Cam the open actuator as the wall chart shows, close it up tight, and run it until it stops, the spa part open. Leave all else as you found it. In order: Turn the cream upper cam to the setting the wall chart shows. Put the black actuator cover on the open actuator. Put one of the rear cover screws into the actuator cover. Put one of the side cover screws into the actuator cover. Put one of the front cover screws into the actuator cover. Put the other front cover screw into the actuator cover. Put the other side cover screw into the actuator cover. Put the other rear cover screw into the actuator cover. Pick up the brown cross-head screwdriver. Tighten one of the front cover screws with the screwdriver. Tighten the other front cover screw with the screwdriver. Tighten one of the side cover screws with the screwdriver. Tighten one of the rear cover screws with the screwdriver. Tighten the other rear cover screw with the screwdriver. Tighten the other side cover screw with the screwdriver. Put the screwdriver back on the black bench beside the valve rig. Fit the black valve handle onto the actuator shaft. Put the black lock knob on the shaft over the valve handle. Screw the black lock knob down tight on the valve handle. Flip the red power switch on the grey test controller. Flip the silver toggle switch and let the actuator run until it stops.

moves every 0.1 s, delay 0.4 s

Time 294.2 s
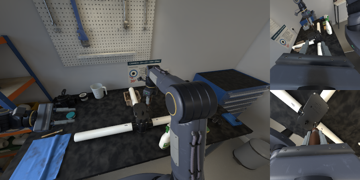C537 R523614368499600499547501589027e532539292 L425591323589530533516548414042e403542238

R501500499500439500500e509501503
R501500499500440500500
R501499499500439500500
R502499499500439500500
R501499499500439500500
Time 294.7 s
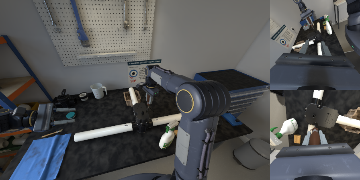C537 R523614368500600499433501574027e541539293 L425591323589530533516548414042e403542237

R500500499500440500500
R501499499500439500500
R501499499500439500500
R501499499500439500500
R501500499500440500500
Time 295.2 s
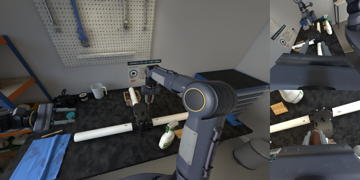C537 R523614368501600500403501474027e547540295 L425591323589530533516548414042e403542237

R501500499500438500500
R500499499500440500500
R500499499501438500500
R500499499501438500500
R501500499500438500500
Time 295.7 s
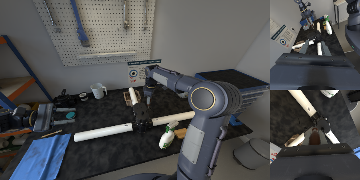C537 R523614368501600500479500402027e552541296 L425591323589530533516548414042e403542238

R500499499500440500500e504503503
R500499500500439500500
R500499499500438500500
R501499498500443500500
R501500498500463501500
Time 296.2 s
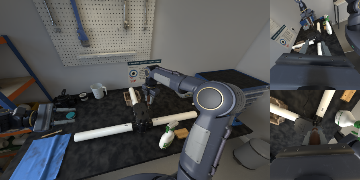C537 R523614368500600501578500438027e556543297 L425591323589530533516548414042e403542238

hold
R500499499500498500500
hold
R501500499
R501504499
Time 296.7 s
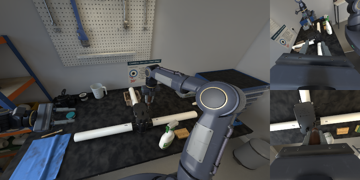C537 R523614368499600500598501519027e559543298 L425591323589530533516548414042e403542237

R501508499500504499500
R500508499500524499500
R501508499499547500500
R501508499499560500500
R501508499499563500500
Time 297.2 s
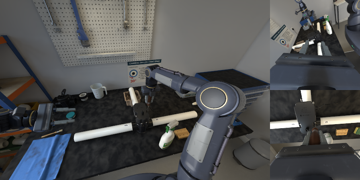C537 R523615368499600500598501520027e559544299 L425591323589530533516548414042e403542237

R501508498499563500500
R502508498499563500500
R502508498499564500500
R502508498499564500500
R501508497499564500500e488497498
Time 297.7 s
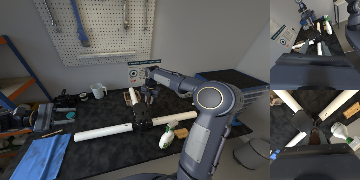C537 R523616369500600501585500447027e556543298 L425591323589530533516548414042e403542238

R501508497499562500500e487497498
R501508498499563501500
R501508498498563501500
R501508498498564501500
R501508498499563500500
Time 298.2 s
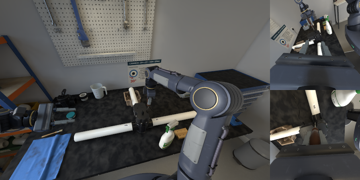C537 R523616368500600501490501401027e552541296 L425591323589530533516548414042e403542238

R501508498499564500500
R501508498499564501500
R501508498499563501500
R501508498499564500500
R501508498499564500500e482500499
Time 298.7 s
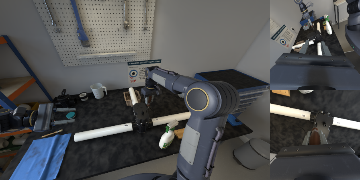C537 R523616368500600501403501476027e546540295 L425591323589530533516548414042e403542238

R501508498499564500500
R501508498499563500500
R501508498499564500500
R501508498499564500500
R501508498499564500500
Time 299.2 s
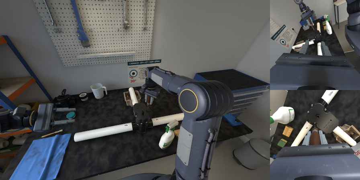C537 R523616368500600501427499569027e541539294 L425591323589530533516548414042e403542238

R501508498499563500500
R501508498499563500500
R501508498499563500500
R501508498499559500500
R501508498499539500500
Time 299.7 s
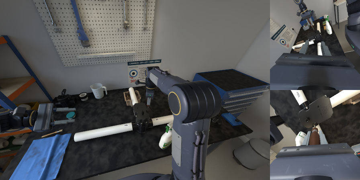C537 R523616368500600501540499592027e531539292 L425591323589530533516548414042e403542238

R501508498499517500500
hold
hold
hold
R501501499
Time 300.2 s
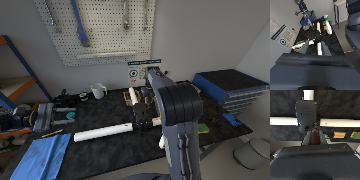C537 R523616368500600501596499527027e523540291 L425591323589530533516548414042e403542238

R501496500499496500500
R501495500499475500500
R501495499500452501500
R501498498500441501500
R501499499500439500500
R501499499500439500500
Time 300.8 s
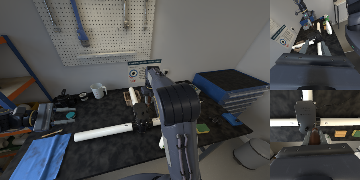C537 R523615368500600500595500532027e523540291 L425591323589530533516548414042e403542237

R501499499500440501500e514499503
R501499499500438501500
R501499499501439500500
R501499499501439500500
R501500499500438500500
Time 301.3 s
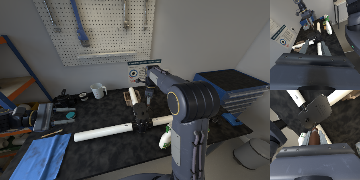C537 R523615368500600499508501600027e534539292 L425591323589530533516548414042e403542237

R502500499500438500500
R501499499500438500500
R501499499500439500500
R501499499500439500500
R501500499500439500500
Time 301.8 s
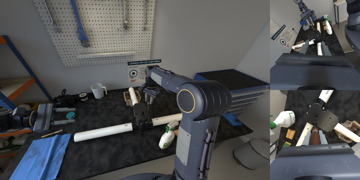C537 R523615368500600500420500560027e540539293 L425591323589530533516548414042e403542238

R501499499500440500500
R501499499500438500500
R501499499500437500500
R500500499500439500500
R500500499501439500500
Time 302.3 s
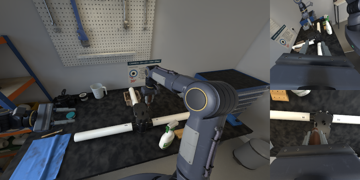C537 R523615368500600499410500456027e547540295 L425591323589530533516548414042e403542237

R501499500501439500500
R501499499500438500500e505502502
R501499499500439500500
R500499499500438500500
R500499499500438500500
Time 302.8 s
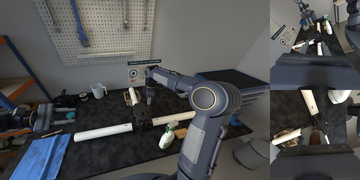C537 R523615368501600500512500401027e553541297 L425591323589530533516548414042e403542238

R500500499500439500500
R500500499500439500500
R501499499500442500500
R501499499500463500500
R501499498500486501500
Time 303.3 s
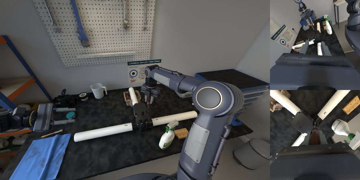C537 R523615368500600500590500456027e555542298 L425591323589530533516548414042e403542237

hold
R500499499500500500500
hold
R500500499
R501504499
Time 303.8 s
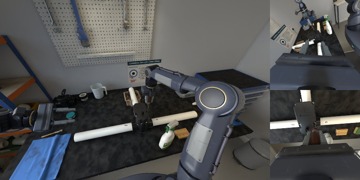C537 R523615368499600500598500521027e558544299 L425591323589530533516548414042e403542237

R501508499500504500500
R501509499500525500500
R501508499500548500500
R501509499499561500500
R501509499499563500500
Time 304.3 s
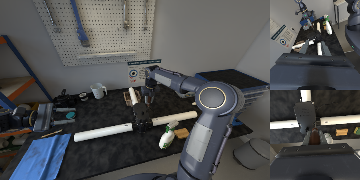C537 R523616368500600500598500519027e558544299 L425591323589530533516548414042e403542238

R501509498499564500500
R502509498499564500500
R502509497499564501500e489497497
R501509497499564500500
R501509497499562500500
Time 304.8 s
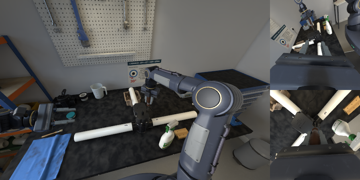C537 R523616369500600501571500430027e555542298 L425591323589530533516548414042e403542238

R501509498498564501500
R501509498498564501500
R501509498498563501500
R501509498499564501500
R501509498499564501500
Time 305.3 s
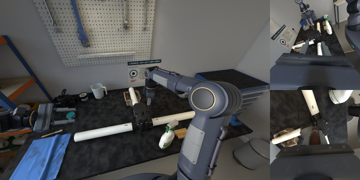C537 R523616368500600502478502402027e551541296 L425591323589530533516548414042e403542238

R501509498499564500500
R501509498498563500500
R501509498499564501500e484499499
R501509498499563501500
R501509498499563500500
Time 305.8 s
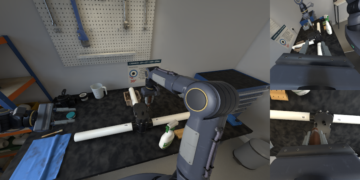C537 R523616368500600501401500487027e546540295 L425591323589530533516548414042e403542238

R501509498499563500500
R501509498499565501500
R501509498499563501500
R501509498499563500500
R501509498498563500500
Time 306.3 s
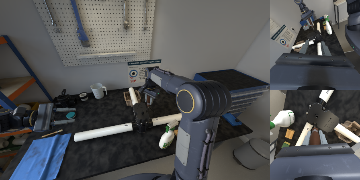C537 R523616368500600501445499583027e538539293 L425591323589530533516548414042e403542238

R501509498499563501500e475504500
R501509498499563500500e473505500
R501509498499564500500
R501509498498561500500
R501509498499540500500
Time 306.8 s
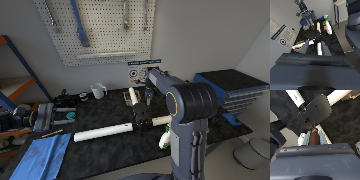C537 R523616368500600501541499591027e532539292 L425591323589530533516548414042e403542238

hold
hold
hold
R502502499
R502496500499496501500
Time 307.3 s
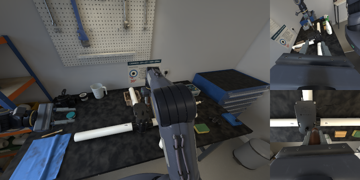C537 R523616368500600501597499526027e521541291 L425591323589530533516548414042e403542238

R501495500499475501500
R501496499500452500500
R501498499501440500500
R501499499500440500500
R501499499500438500500
R501499499500438500500
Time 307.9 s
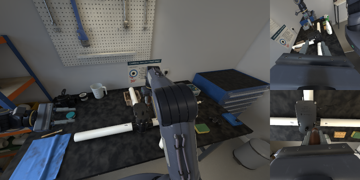C537 R523615368500600500588500548027e525540291 L425591323589530533516548414042e403542237

R501499498500440501500
R501500498500439500500
R501500499500439500500
R501499499500439500500
R501499499500438500500
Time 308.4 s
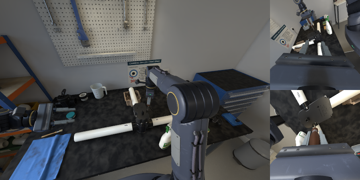C537 R523615368500600500508500600027e533539292 L425591323589530533516548414042e403542237

R501499499500439500500
R501500499500438500500
R501499499500438500500
R501500499500440500500e507501503
R501499499500440500500
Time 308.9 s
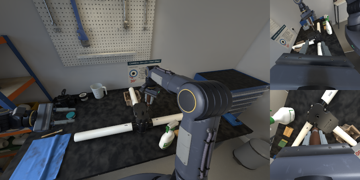C537 R523615368500600500414500552027e542539294 L425591323589530533516548414042e403542237

R501499499500439500500
R501499499500438500500
R501500500500438500500
R501500500500439500500
R501499499500439500500
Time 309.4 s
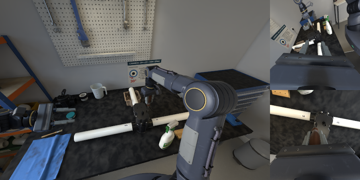C537 R523615368500600499416500446027e547540295 L425591323589530533516548414042e403542237

R501499499500439500500
R500499499500438500500
R500499499500439501500
R500499499500438501500
R501500499501439500500
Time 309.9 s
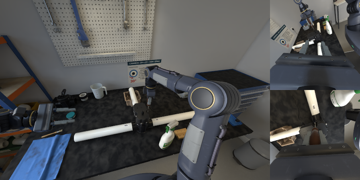C537 R523615368501600500523500403027e553542297 L425591323589530533516548414042e403542237

R501500499501439500500
R500499499500443500500e504502502
R500499499500464500500
R500499499500486500500
hold
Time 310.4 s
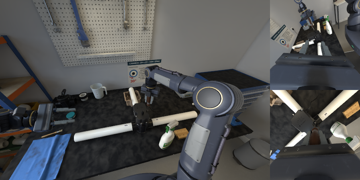C537 R523615368500600500594500467027e556543298 L425591323589530533516548414042e403542237

hold
R501505498
R501510498500502501500
R501510498500515501500
R501511499499528500500
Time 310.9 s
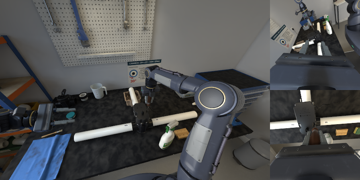C537 R523615368500600501598500521027e558543299 L425591323589530533516548414042e403542237

R501512499499523500500
R501512499499511500500
hold
hold
R501512499499506500500
